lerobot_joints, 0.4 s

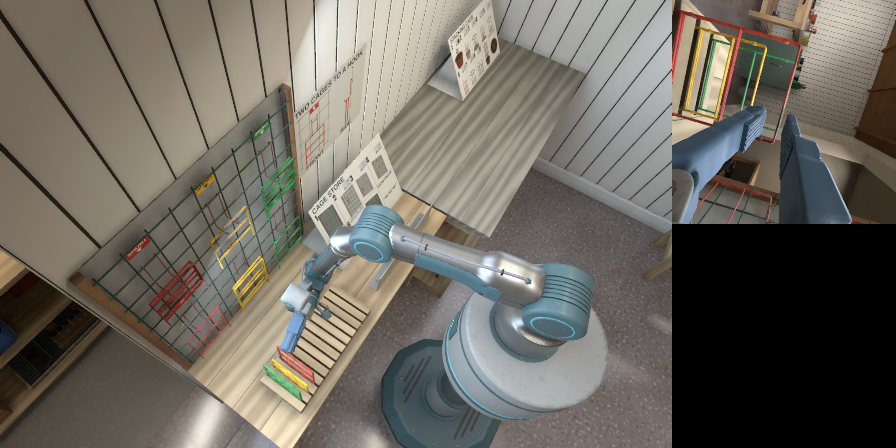R joints -10 87 75 -95 -85 109, 527 340 215, -23 97 -10, 1 11 99, 24. Torso joints 419. Base. Camera 254 536 1467, 27 -42 -87, -82 -57 2
{"j1.pos": -10.2, "j2.pos": 86.9, "j3.pos": 75.3, "j4.pos": -94.9, "j5.pos": -85.4, "j6.pos": 109.4, "grip.pos": 27, "t1.pos": 419.2, "forward.pos": 0.0, "left.pos": 0.0, "turn_left.pos": 0.0}

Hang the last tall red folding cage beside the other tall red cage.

{"j1.pos": -12.2, "j2.pos": 88.2, "j3.pos": 73.5, "j4.pos": -92.4, "j5.pos": -85.3, "j6.pos": 109.8, "grip.pos": 0, "t1.pos": 419.2, "forward.pos": 0.0, "left.pos": 0.0, "turn_left.pos": 0.0}
